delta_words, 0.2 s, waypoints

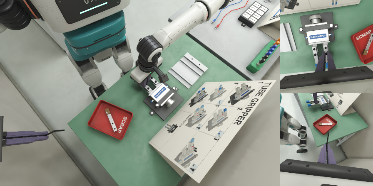R -328 561 39, 55 82 15, 25 0 -97, 4. L 38 636 279, 0 100 0, -69 0 -72, 8. Base. Camera 703, 2 94 34, 100 -3 0

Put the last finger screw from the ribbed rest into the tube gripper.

R right 0 close 4 L right 1 down 2 cw 27 close 8 B500500500
